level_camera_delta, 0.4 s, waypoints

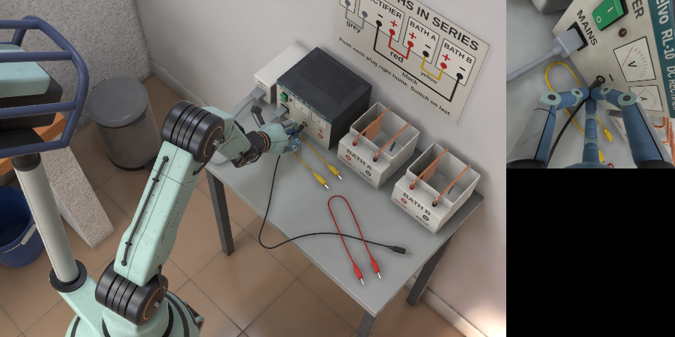R 52 1498 997, 58 58 57, 82 -41 -41, 5, tips 0 -11 145, 8 5 144, -9 6 145. Base. Camera 2391, -4 86 51, 100 4 0

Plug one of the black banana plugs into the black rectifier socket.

R500500500500500500501t500517491i482489487m521487485 B500500500
